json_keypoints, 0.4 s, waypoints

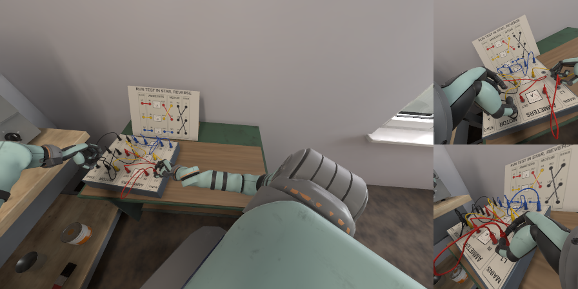R 491 -126 120, 48 72 -50, 82 -57 -4, 2, tips 16 28 90, 15 48 91, 6 38 52. L 584 3 239, -26 -27 -93, -72 69 0, 11, tips 14 -22 90, 14 -57 92, 6 -36 62. Base. Head -46 46. Camera 86 -59 698, 42 -50 -75, -72 -69 5
{"right": {"points": [433.8, -212.8, 179.9, 482.3, -119.7, 120.6, 500.6, -132.5, 119.7], "thumb": [16.2, 28.2, 90.3], "index": [15.4, 48.0, 91.2], "middle": [5.5, 38.2, 52.4]}, "left": {"points": [615.1, 35.7, 349.8, 572.2, 14.2, 238.7, 594.9, -7.6, 238.6], "thumb": [14.1, -22.5, 90.3], "index": [14.3, -56.5, 91.5], "middle": [5.5, -36.5, 62.5]}, "base": [0.0, 0.0, 0.000], "head": [-0.810, 0.802]}

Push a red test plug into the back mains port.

{"right": {"points": [433.6, -214.9, 168.9, 482.7, -121.0, 111.6, 499.0, -132.5, 110.4], "thumb": [16.7, 32.1, 88.7], "index": [15.7, 44.1, 89.2], "middle": [5.6, 37.4, 53.1]}, "left": {"points": [615.1, 35.4, 349.8, 572.3, 13.9, 238.6, 594.9, -7.8, 238.5], "thumb": [14.5, -22.1, 90.0], "index": [13.9, -56.4, 91.5], "middle": [5.5, -36.5, 62.6]}, "base": [-0.1, -0.1, 0.000], "head": [-0.808, 0.801]}
